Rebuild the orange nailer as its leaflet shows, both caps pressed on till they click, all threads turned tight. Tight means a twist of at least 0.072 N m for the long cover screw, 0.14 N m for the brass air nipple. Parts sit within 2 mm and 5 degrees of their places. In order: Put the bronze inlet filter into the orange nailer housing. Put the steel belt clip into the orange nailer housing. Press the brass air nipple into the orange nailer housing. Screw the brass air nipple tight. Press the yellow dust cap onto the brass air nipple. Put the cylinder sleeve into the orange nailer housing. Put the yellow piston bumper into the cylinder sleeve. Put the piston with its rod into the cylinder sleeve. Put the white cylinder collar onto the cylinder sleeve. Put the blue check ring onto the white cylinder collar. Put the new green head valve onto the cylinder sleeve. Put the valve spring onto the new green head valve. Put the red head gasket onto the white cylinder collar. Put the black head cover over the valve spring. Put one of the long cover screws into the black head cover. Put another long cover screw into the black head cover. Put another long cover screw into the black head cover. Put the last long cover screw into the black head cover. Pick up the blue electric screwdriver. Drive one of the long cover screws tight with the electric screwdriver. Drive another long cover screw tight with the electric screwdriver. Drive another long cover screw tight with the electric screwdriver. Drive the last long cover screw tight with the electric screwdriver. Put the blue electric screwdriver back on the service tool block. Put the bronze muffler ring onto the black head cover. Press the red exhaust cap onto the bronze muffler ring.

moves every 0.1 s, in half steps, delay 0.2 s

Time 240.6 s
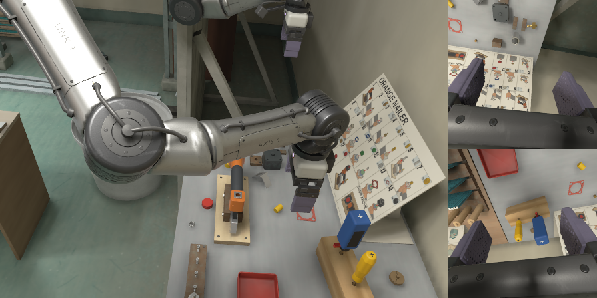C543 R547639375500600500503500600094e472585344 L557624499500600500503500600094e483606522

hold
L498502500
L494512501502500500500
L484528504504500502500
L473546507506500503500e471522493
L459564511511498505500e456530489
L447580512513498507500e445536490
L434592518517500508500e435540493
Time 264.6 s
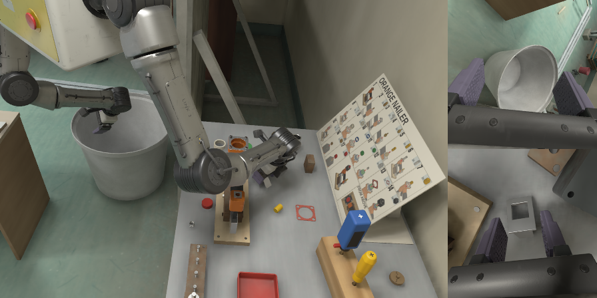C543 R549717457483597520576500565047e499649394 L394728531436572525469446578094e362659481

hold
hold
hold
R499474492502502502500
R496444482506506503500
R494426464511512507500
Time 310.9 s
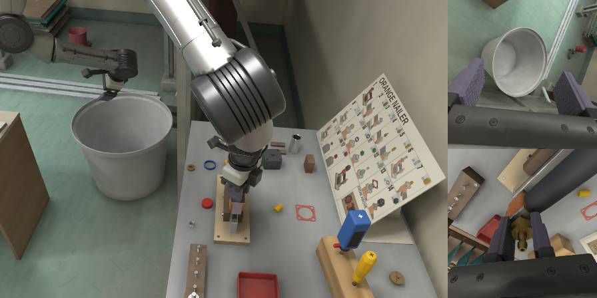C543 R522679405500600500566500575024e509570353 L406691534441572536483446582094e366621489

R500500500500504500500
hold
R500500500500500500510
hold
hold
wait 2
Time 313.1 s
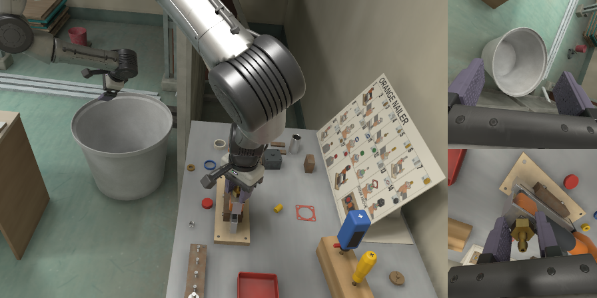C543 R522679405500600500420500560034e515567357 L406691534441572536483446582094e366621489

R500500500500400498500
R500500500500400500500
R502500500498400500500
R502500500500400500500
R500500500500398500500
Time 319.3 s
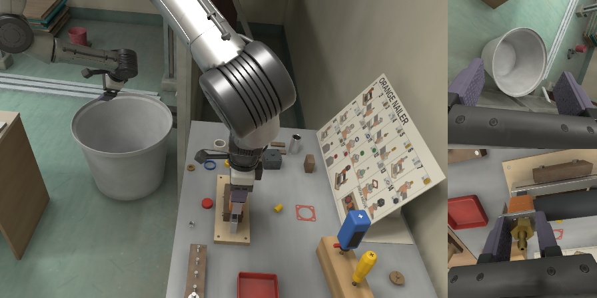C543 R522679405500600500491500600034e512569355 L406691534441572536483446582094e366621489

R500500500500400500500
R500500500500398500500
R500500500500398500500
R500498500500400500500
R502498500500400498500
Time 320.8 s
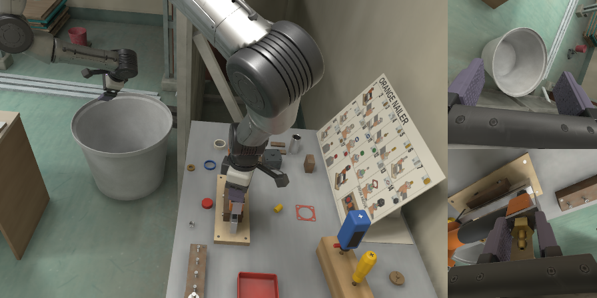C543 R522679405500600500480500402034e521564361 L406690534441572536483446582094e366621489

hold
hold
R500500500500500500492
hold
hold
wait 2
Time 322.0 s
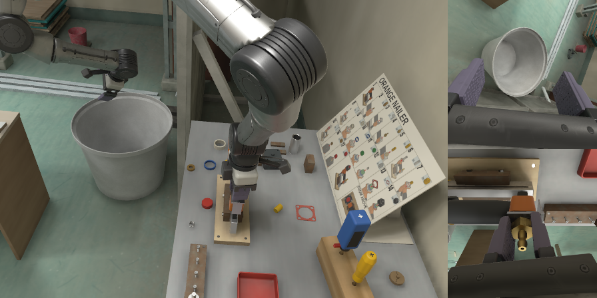C543 R523679405500600500516500401025e522563361 L406691534441572536483446582094e366621489

R500500500500588500500
R500500500500606500500
R500500500500610500500
R500500500500610500500
R500500500500610500500
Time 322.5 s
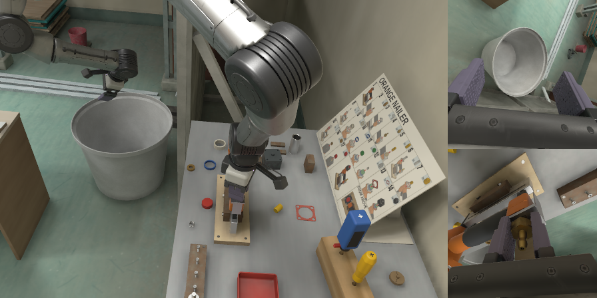C543 R523679405500600500453500412024e521564360 L406691534441572536483446582094e366621489

R500500500500612500500
R500500500500610500500
R500500500500610500500
R500500500500610500500e494504497
R500500500500610500500
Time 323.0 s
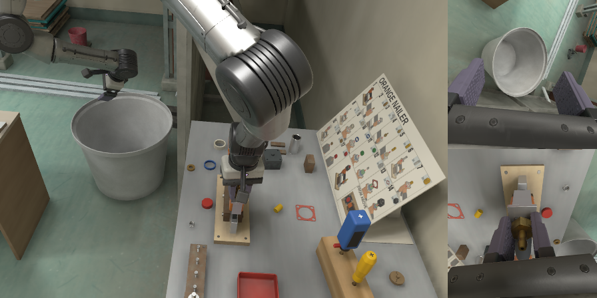C543 R522679405500600500400500496024e518566358 L406691534441572536483446582094e366621489

R500500500500612500500
R500500500500612500500
R502500500502610500500
R502500500502610500500
R502500500500610500500
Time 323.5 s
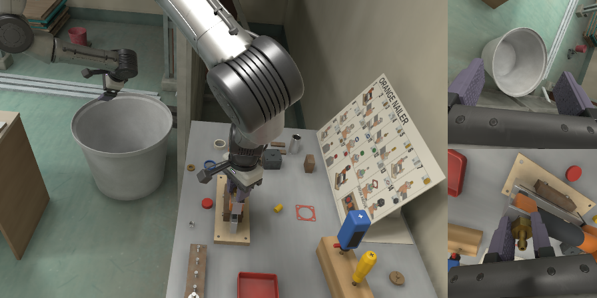C543 R522679405500600500447500585024e515567356 L406691534441572536483446582094e366621489

R502500500500610500500
R502500500500610500500
R502500500500610500500e487506493
R502500500502602500500
R502500500502564500500
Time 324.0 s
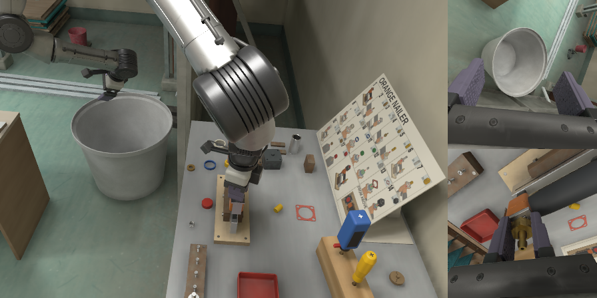C543 R522679405500600500546500589024e510570354 L406690534441572536483446582094e366621489

R502500500500524500500
hold
hold
R502500498500498500510
hold
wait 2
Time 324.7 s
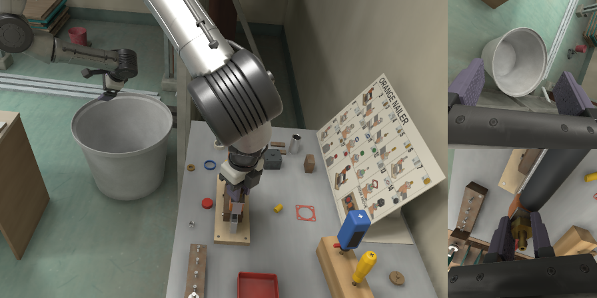C543 R522679405500600500577500564024e508571353 L406691534441572536483446582094e366621489

hold
R498500500
R498500502500492500500
R498500500500458500500
R500500500500420500500
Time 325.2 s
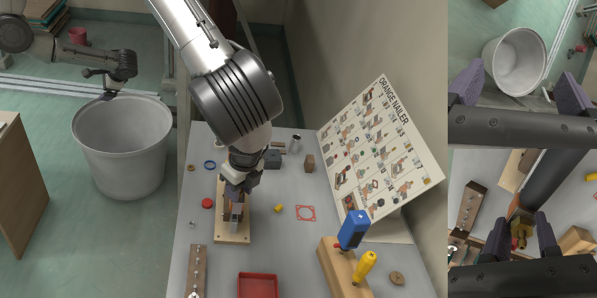C543 R523679405500600500576500565034e508571353 L406691534441572536483446582094e366621489

R502500500500402500500
R500500500500400500500
R498500500500400500500
R500498500500400500500
R500498500500400500500
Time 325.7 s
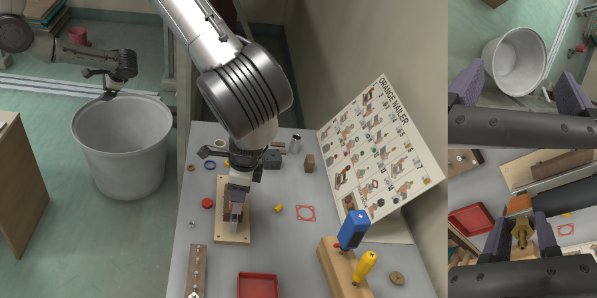C543 R522679405500600500509500600034e511569354 L406691534441572536483446582094e366621489

R500500500500400500500
R500500502500398500500
R500500500500398500500
R500500500500400500500
R500500500500400500500
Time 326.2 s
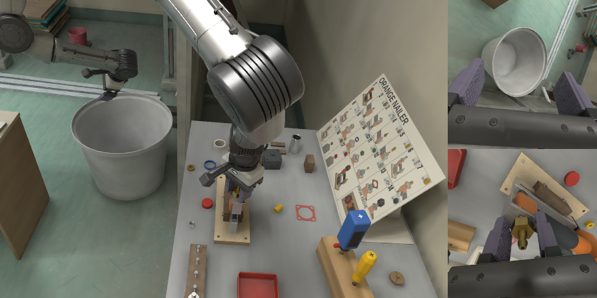C543 R523679405500600500424500565034e515567356 L406691534441572536483446582094e366621489

R500500500500400498500e515492510
R500500500500400498500
R502498500500400500500
R500500500498400500500
R500500500500400500500
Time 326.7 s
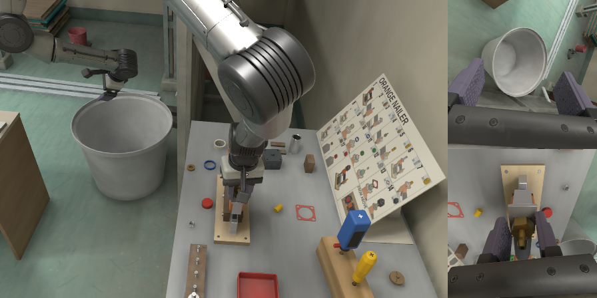C543 R522679405500600500403500475034e518565358 L406691534441572536483446582094e366621489

R498500502500398500500
R500500500500398500500
R500500500500400500500
R500500500500400500500
R500500500500406500500
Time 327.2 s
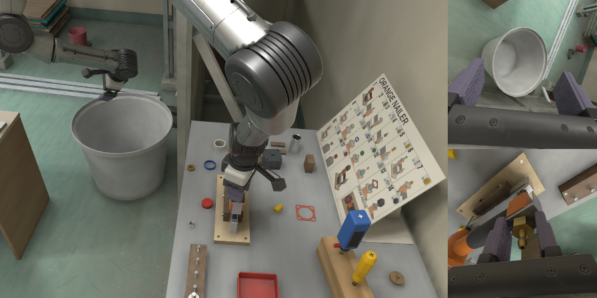C543 R522679405500600500464500407034e521564360 L406691534441572536483446582094e366621489

R500500500500442500500
R500500500500480500500
hold
R500500500500500500492
hold
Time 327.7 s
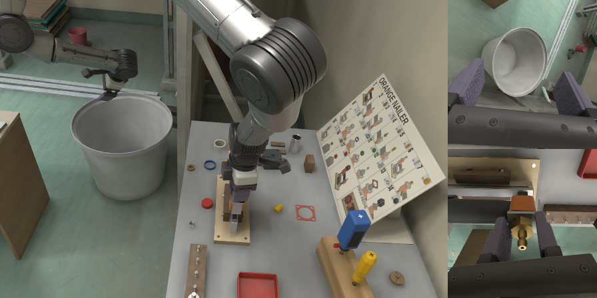C543 R522679405500600500518500402034e522563362 L406691534441572536483446582094e366621489

hold
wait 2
R500500500500500500492
hold
hold
R500500500500508500500
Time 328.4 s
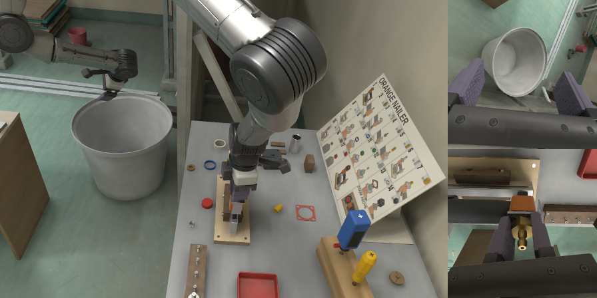C543 R522679405500600500518500402025e522563362 L406691534441572536483446582094e366621489

R500500500500546500492
R500500500500588500500
R500500500500608500500
R500500500500610500500
R500500500500610500500
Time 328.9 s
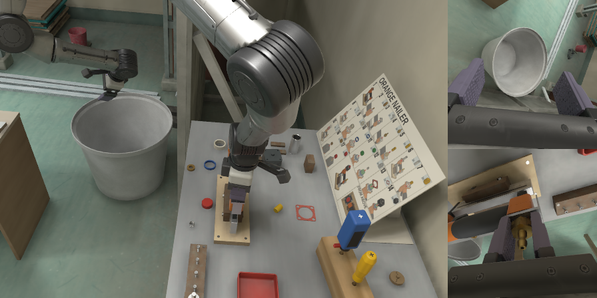C543 R522679405500600500473500404024e521564361 L406691534441572536483446582094e366621489

R500500500500610500500
R500500500500610500500
R500500500500610500500e496504496
R500500500500610500500
R500500500500610500500
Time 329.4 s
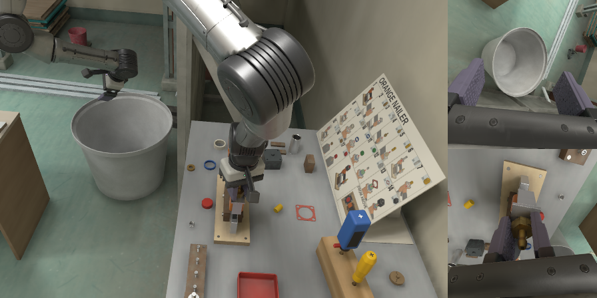C543 R522679405500600500403500474024e518565358 L406691534441572536483446582094e366621489

R500500500500612500500
R500500500500612500500
R500500500502610500500
R500500500502610500500
R502500500500610500500
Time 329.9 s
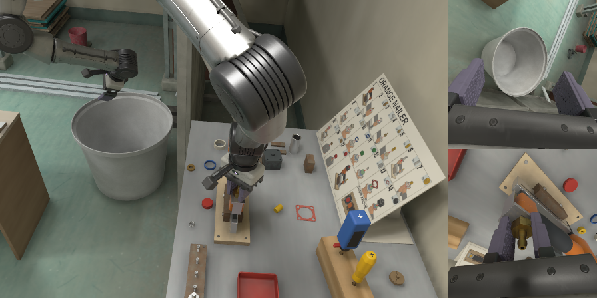C543 R522679405500600500429500571024e516567357 L406690534441572536483446582094e366621489

R502500500500610502500
R502500500500610500500
R502500500500610500500
R502500500500610500500e487506493
R502500500500604500500
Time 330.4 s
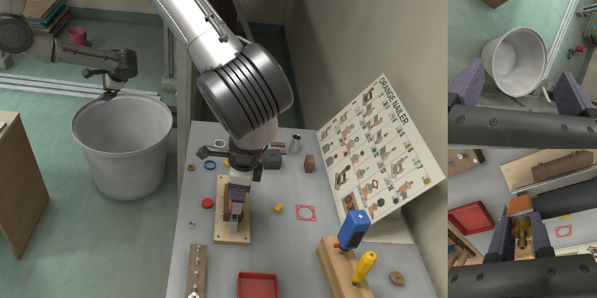C543 R522679405500600500525500597024e511569354 L406691534441572536483446582094e366621489

R502500500500566500500
hold
hold
hold
R502500500500500500510
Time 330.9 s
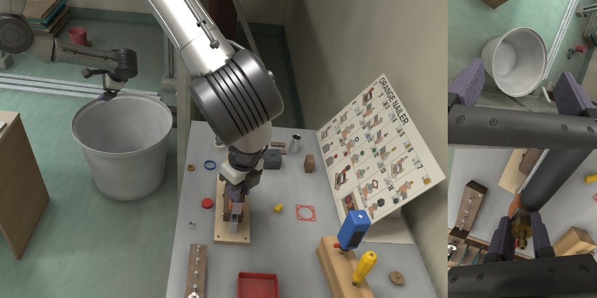C543 R522679405500600500576500565024e509571353 L406691534441572536483446582094e366621489

hold
hold
hold
hold
hold
R498500500500476500500
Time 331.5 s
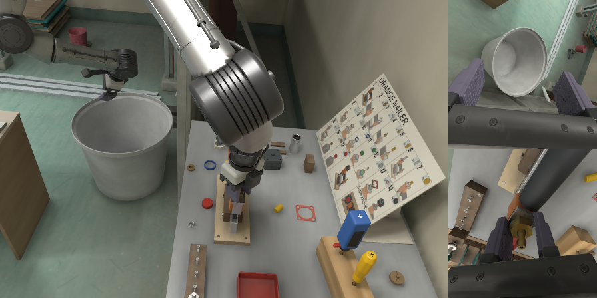C543 R523679405500600500576500565034e509571353 L407691534441572536483446582094e366621489

R498500500500436500500
R500498500500408500500
R500500500500400500500
R500500500500400500500
R500500500500400500500
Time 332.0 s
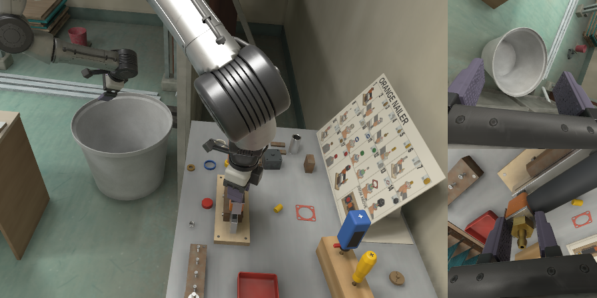C543 R523679405500600500535500594034e510570354 L406691534441572536483446582094e366621489

R500498500500398500500
R500500500500398500500
R500500500500400500500
R500500500500400500500
R500500500500400500500
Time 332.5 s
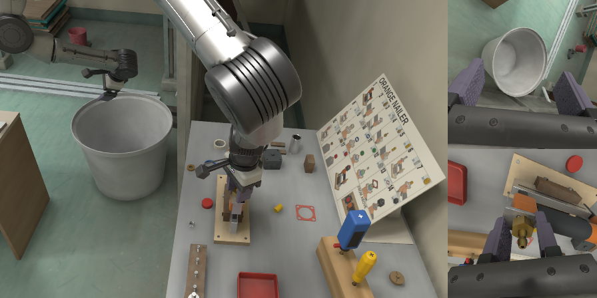C543 R522679405500600500443500582034e514568356 L406691534441572536483446582094e366621489

R500500500500400500500
R500500500500400500500
R500500500500398500500e515490510
R500500500500398500500
R502498500500400498500
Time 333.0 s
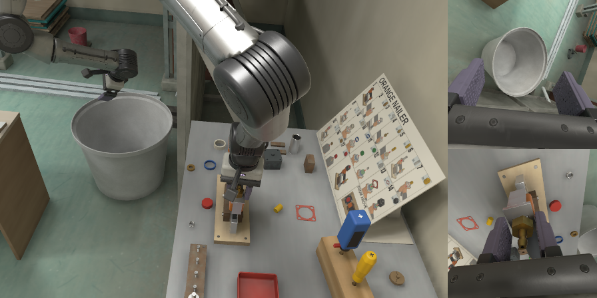C543 R522679405500600500400500502034e517566357 L406691534441572536483446582094e366621489

R500500500500400498500
R498500500500400500500
R500500500500400500500
R500500500500400500500
R500500500500398500500
